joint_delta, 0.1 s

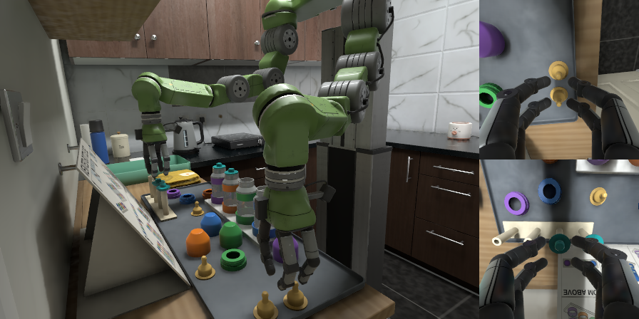R joints -8 25 45 29 138 122 54, 627 -120 138, 0 0 -100, -4 100 0, 36, tips 18 -26 147, 18 26 147, -18 26 146, -18 -26 147. L joints 27 21 33 42 39 -117 -86, 552 433 70, 0 0 -100, 15 99 0, 24, tips 19 20 147, 18 -20 147, -18 -19 146, -18 20 146. Torso joints 832. Base. Camera 804 759 354, -46 -86 -22, -87 48 -5

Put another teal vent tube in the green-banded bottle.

R501500499496506490505501i500500500m500500500r500500500 L500501495499497507496501i500500500m500500500r500501500 T503 B500500500
